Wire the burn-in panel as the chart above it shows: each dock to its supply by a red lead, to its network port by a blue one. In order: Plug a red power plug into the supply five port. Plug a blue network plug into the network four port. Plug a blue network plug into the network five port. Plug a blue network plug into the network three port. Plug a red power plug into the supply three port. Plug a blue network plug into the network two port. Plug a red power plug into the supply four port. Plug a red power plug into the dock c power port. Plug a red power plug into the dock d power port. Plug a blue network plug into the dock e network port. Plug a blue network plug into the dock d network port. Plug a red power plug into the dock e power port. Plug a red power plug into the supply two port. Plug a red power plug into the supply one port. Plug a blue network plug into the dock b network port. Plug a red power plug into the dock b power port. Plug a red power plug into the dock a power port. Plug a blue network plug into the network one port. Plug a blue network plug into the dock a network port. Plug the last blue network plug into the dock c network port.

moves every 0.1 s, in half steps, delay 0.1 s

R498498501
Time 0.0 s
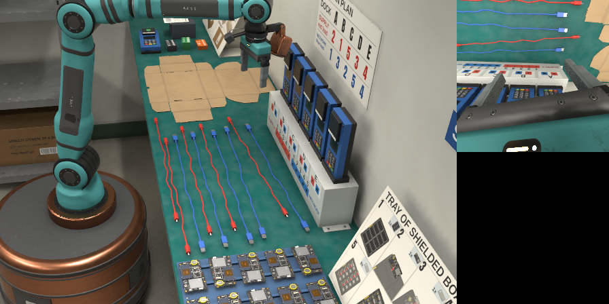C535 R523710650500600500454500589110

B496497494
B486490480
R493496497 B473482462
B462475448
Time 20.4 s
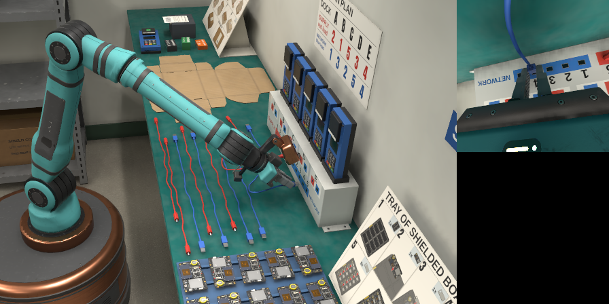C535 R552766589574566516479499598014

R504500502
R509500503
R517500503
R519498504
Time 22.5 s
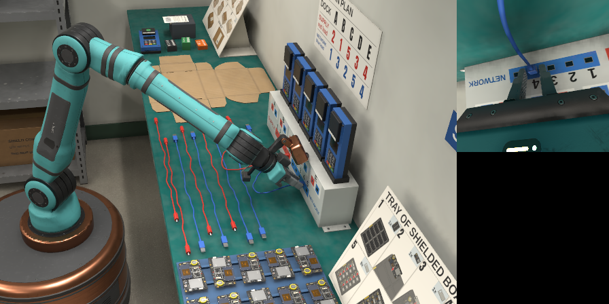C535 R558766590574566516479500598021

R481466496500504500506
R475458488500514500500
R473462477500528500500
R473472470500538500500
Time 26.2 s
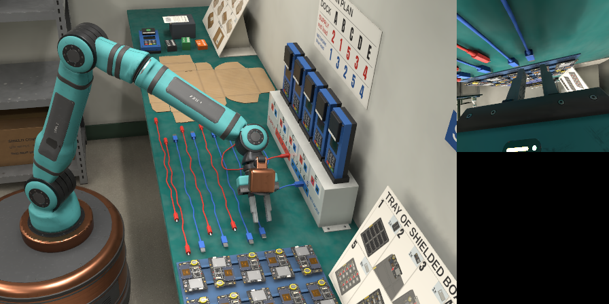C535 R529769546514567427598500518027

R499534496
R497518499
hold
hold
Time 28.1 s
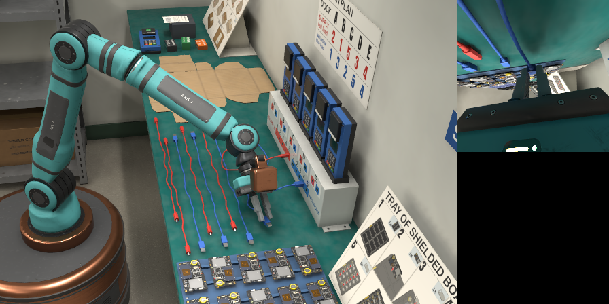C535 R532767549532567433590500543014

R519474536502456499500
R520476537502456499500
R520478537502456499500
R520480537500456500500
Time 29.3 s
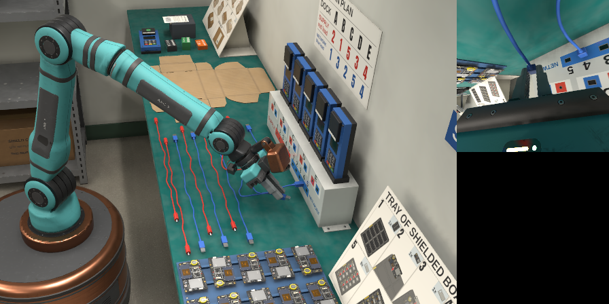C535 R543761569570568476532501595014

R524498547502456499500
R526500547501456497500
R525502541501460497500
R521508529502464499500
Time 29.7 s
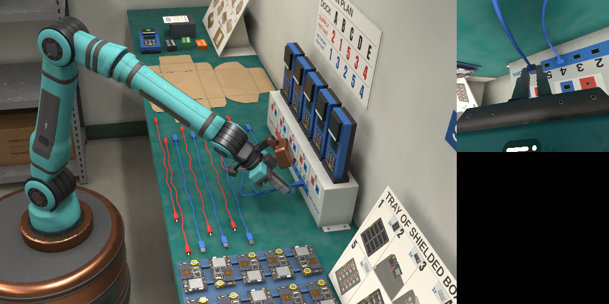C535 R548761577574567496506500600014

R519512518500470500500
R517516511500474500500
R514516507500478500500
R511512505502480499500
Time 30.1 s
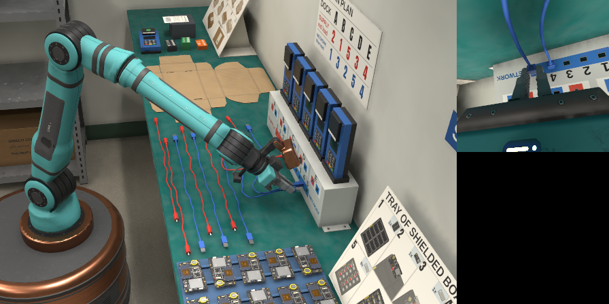C535 R552764580574567509487500599014

R508506504500486500500
R505502504500492500500
hold
hold
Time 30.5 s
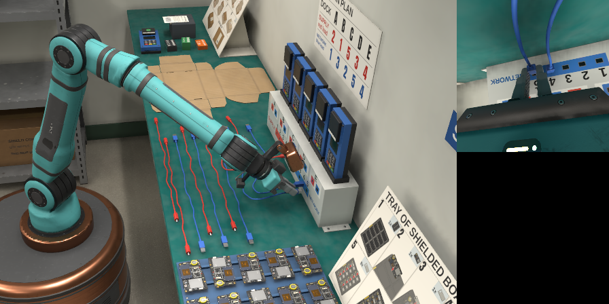C535 R554766580573567516479500598014

hold
R503498501
R508498502
R515498505
R519496507
R520496506
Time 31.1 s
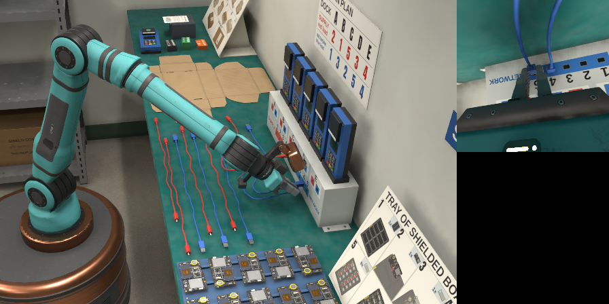C535 R555766581573567516479500598014

R520498506
R520498506
R522498507
hold
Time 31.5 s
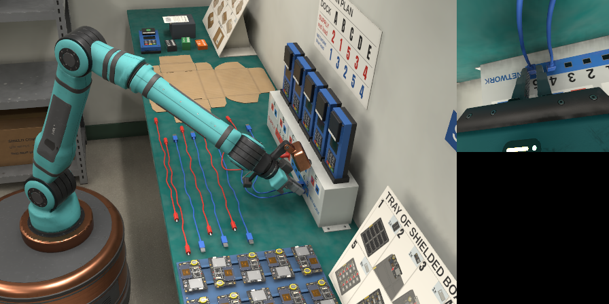C535 R559766581572567516479500598014

R512498504
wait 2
R504498502
R499498503
R497498502
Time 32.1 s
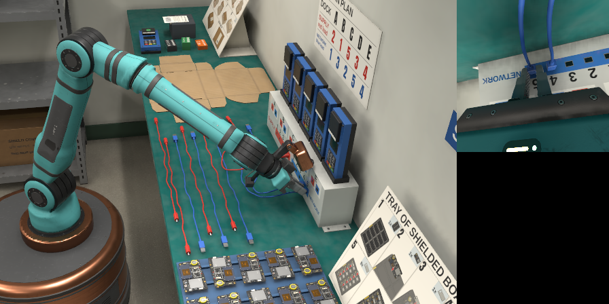C535 R560766582572567516479500598014

R494498502
hold
R494496502
hold
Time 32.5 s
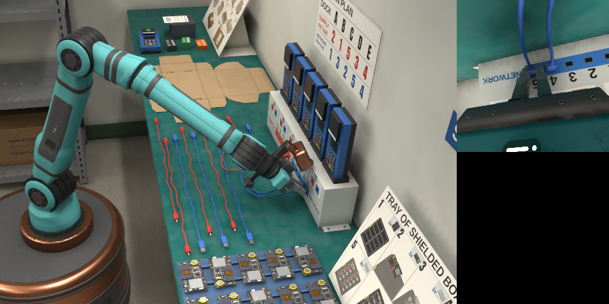C535 R560766582573567515479500598014

hold
R494496502500500500510
R494496502500500500507
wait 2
R494490499
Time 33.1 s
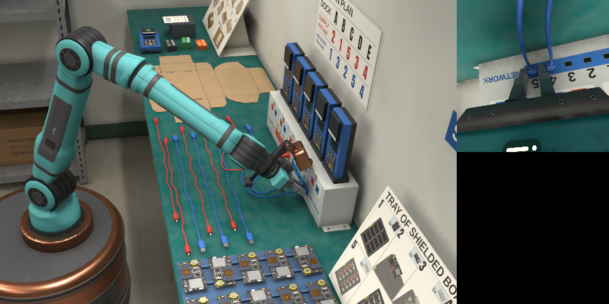C535 R560766582573567515479500598021

R487474499
R477462491500508500506
R469460482500520500500
R466468474500532500500
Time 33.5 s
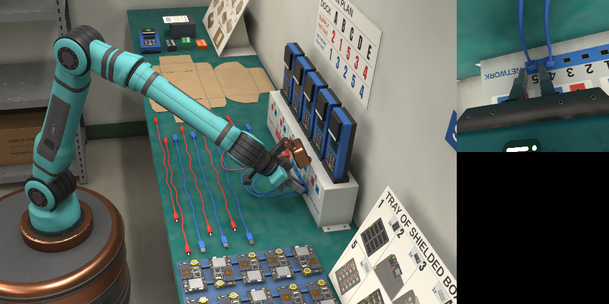C535 R558763581573567515480500598027

R467474472500540500500
R467480469500544500500
R467484469500546500500
R466486467498546501500
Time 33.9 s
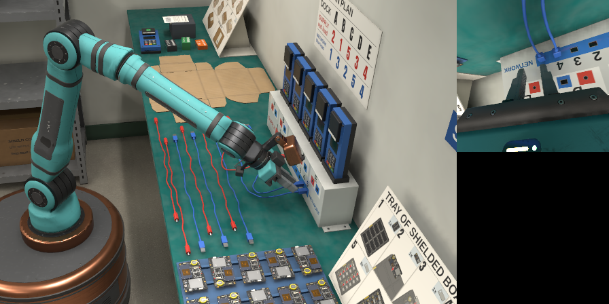C535 R552758576574567498503499600027

R467488469498544501500
R465490468497542499500
R466496467499542498500
R465500465499540498500
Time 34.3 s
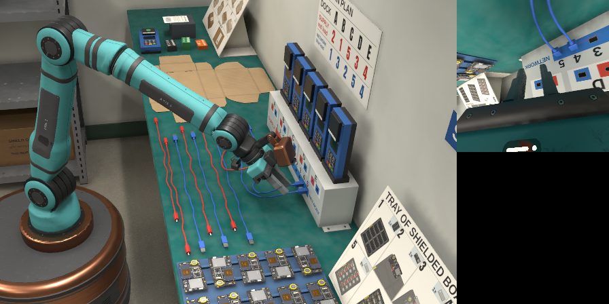C535 R546757570570567478531500595027

R465504465500538500500
R464506466498538501500
R464506466498538501500
R464506466498538501500
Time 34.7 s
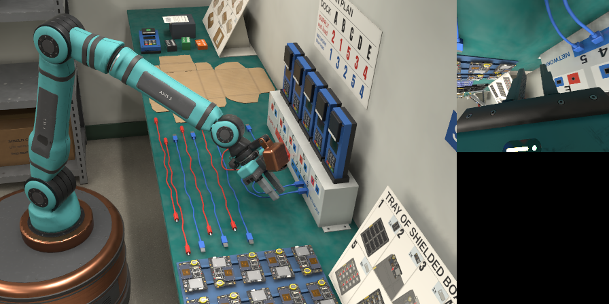C535 R540758563563567461553499585027

R465506465500538500500
R464506466500538500500
R464506466500536500500
R464506466498536501500
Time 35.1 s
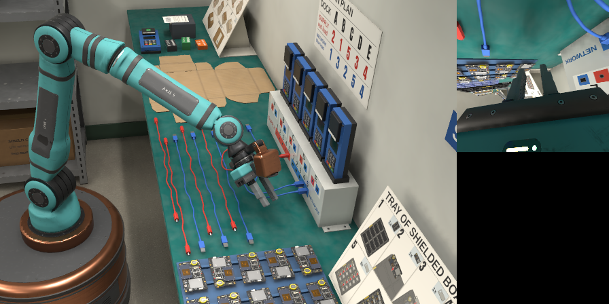C535 R534759557552567447571500570027

R464508466498538501500
R464508466498538501500
R462508468500538500500
R462506468500536500500
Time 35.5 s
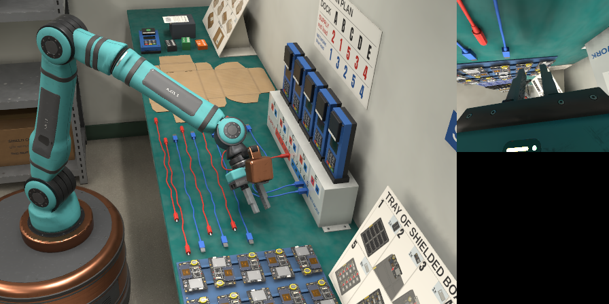C535 R528761550539567436585500552027

R464508466500536500500
R469506470498532501500
R473504477498526501500
R482500488500518500500
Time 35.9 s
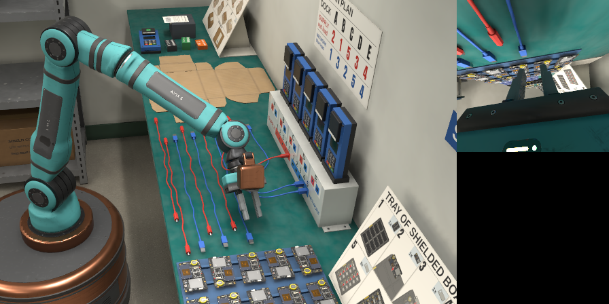C535 R521763544524567430595500532027

R489498495
hold
hold
hold
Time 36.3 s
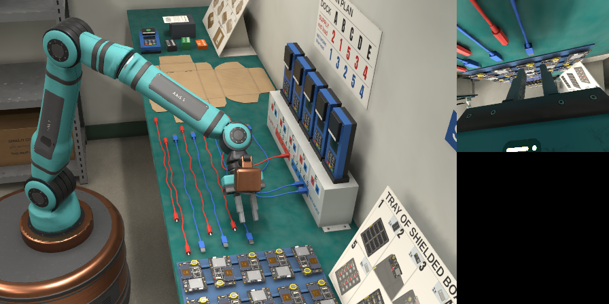C535 R519764542518567428597500524027

R498510497498502501500
R500524493500506500500
R502540489500508500500
R501548487500508500500
R499544491
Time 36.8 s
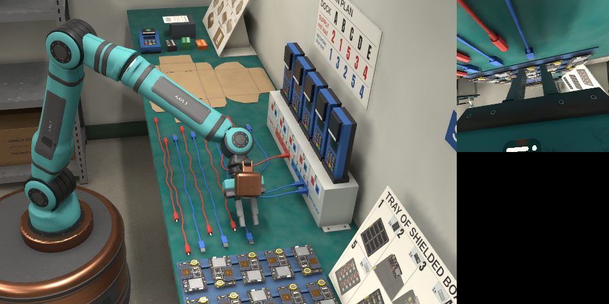C535 R519768541516567428598500521027

R498536494
R499518498
R498506501
hold
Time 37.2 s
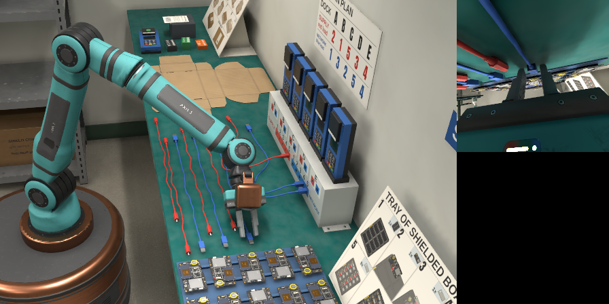C535 R520775539514567427598500519027

hold
R498496501500500500473
hold
hold
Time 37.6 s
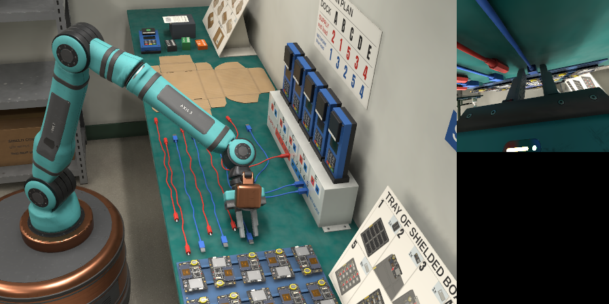C535 R520775540514567427598500519023

hold
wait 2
R498482501500494500500
R501468504500488500500
R507458517499476498500
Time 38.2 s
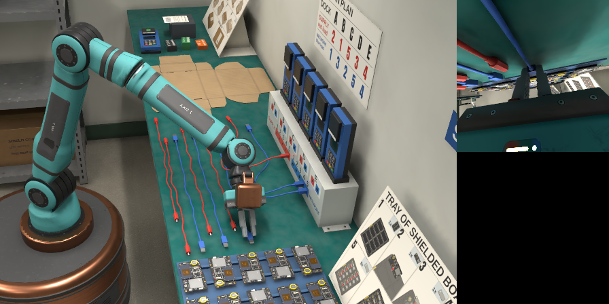C535 R520774540515567427598500521014

R514458532499468498500
R520464544499460498500
R522468552500456500500
R526472557502456499500
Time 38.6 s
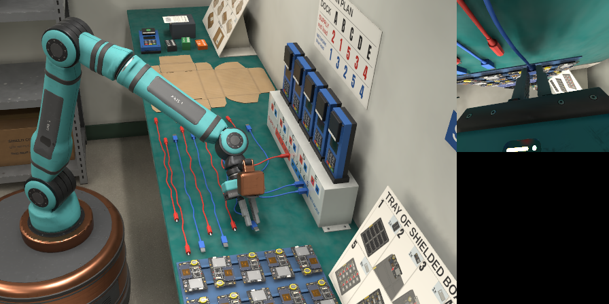C535 R523768545530566432591500541014

R525472560502456499500
R525474560502456499500
R525476560500454500500
R525480560502454499500
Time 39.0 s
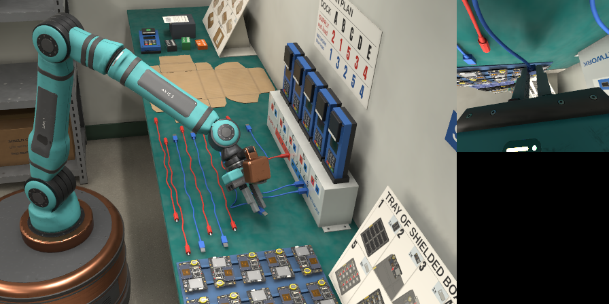C535 R528763556548567443577500564014

R526484562502454499500
R526488562501454497500
R526494562502456499500
R525498560502458499500
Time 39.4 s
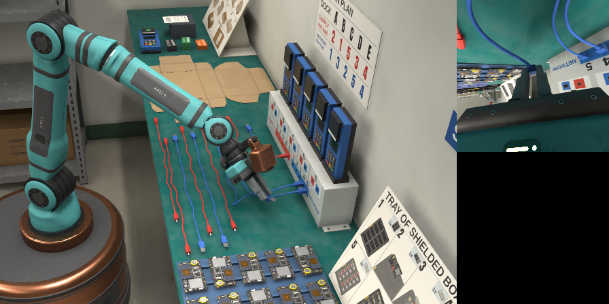C535 R533761567562567459555500584014

R524498558500458500500
R524498558500460500500
R524500558500460500500
R526500565502458499500
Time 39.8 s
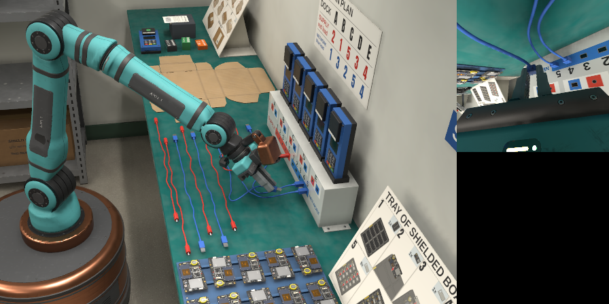C535 R538761578570567476532501595014

R527500571502456499500
R530502571502456499500
R532504570503456501500
R531510558502458499500
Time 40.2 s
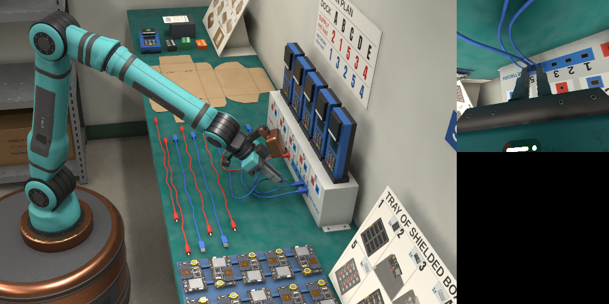C535 R543762590574567495506501600014

R530514542502464499500
R525520524502472499500
R520520513502478499500
R514512507502484499500
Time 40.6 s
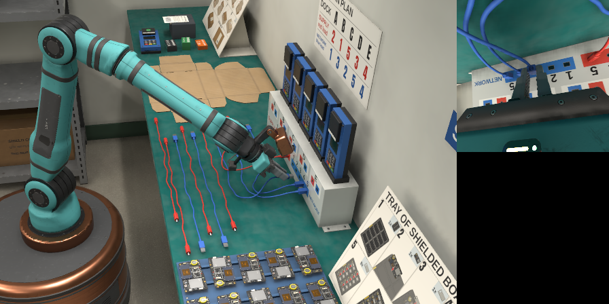C535 R549765596574567511485500599014

hold
hold
hold
R503498501
R509500503
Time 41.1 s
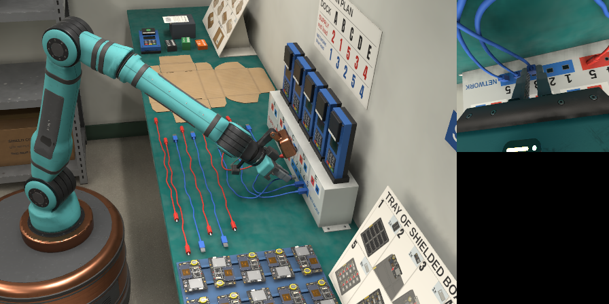C535 R550766597573567516479500598014

R515500505
R519498507
R520496506
R520496506
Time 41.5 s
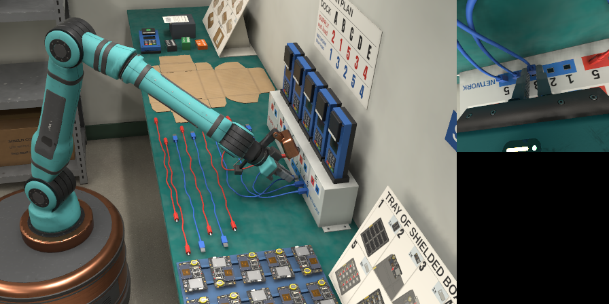C535 R553767598573567516479500598014

R520498506
R522498507
R516498506
hold
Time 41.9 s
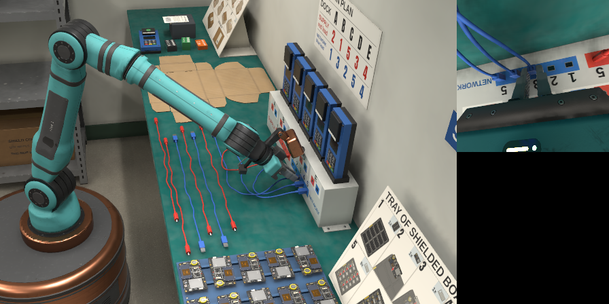C535 R556766598573567516479500598014

hold
R502498503
R499498503
R497498502
R494498502
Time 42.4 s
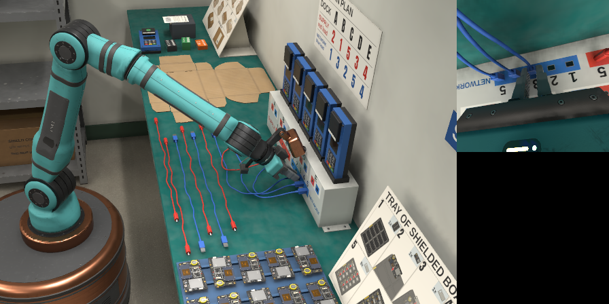C535 R557766598573567515480500598014

R494498502
R494498502
hold
hold
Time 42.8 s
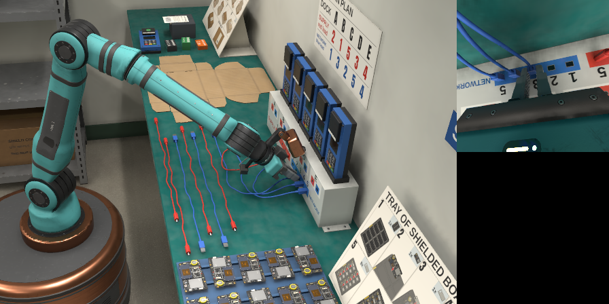C535 R557766598573566515480500598014

R494498502499500503510
R494498502499500503507
hold
hold
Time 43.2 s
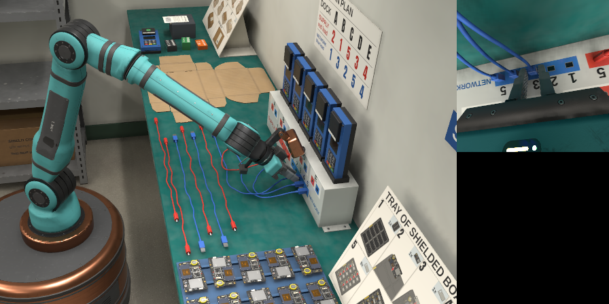C535 R556767598573567515480500598021

R494488502
R487474499500498500500
R474460508500492500506
R458456523500480500500
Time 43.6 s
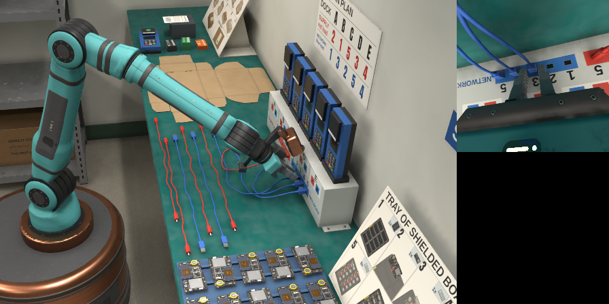C535 R555764598572567516479500598021

R446462542500468500500
R441470553500460500500
R440478558500458500500
R438486562500458500500
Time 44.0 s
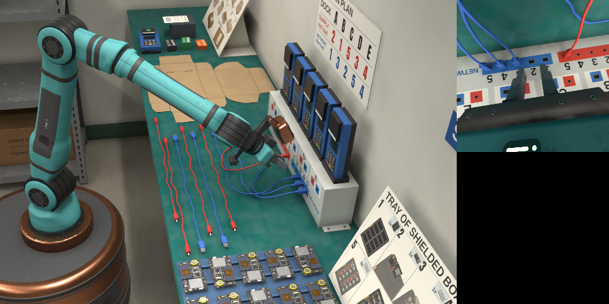C535 R546758605568567529460500592027

R437490565502460499500
R437496568502460499500
R438502570501460502500
R439504571501462502500
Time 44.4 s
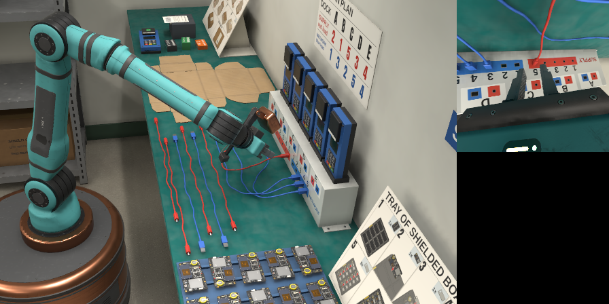C535 R535757617559567545439501579027

R439504571501462502500
R439506571500462500500
R439506571500462500500
R438506570500462500500
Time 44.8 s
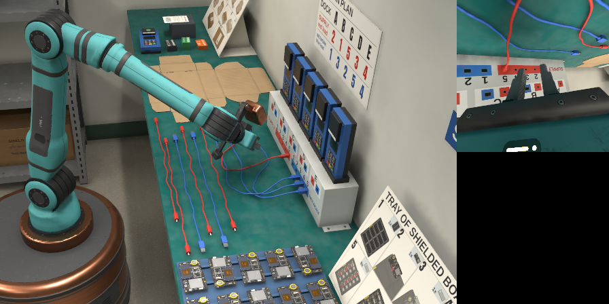C535 R524758630547567558422501562027

R436506571501464502500
R436508571501464502500
R437506572501462502500
R438506570501462502500
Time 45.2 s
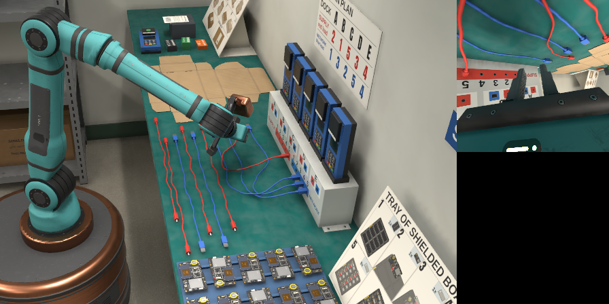C535 R513760643532567567410500543027

R438506570501462502500
R438506570500464500500
R436506571500462500500
R436506571501462502500
